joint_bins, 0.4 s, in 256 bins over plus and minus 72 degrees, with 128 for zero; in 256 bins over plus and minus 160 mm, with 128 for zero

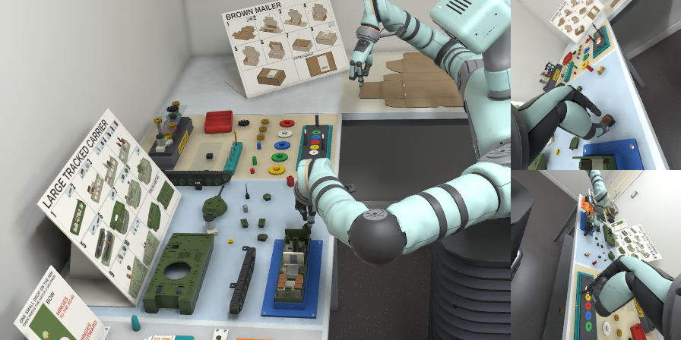R joints 14 78 36 120 149 -112 17, 387 -351 201, 0 0 -100, 54 84 0, 0, tips 18 37 68, 15 40 104, 5 36 62. L joints 89 63 -76 114 94 -52 25, 505 71 43, 0 0 -100, -46 89 0, 8, tips 12 -25 104, 13 -54 105, 5 -37 63. Torso joints 150. Base. Camera 367 1271 919, 17 -84 -52, -98 -15 -9

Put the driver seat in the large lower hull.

128 128 128 128 128 128 128 0 128 128 128 128 128 128 128 128 128 127 127 128 127 126 129 127 22 128 127 128 128 129 128 128 128 128 128 128 128 128
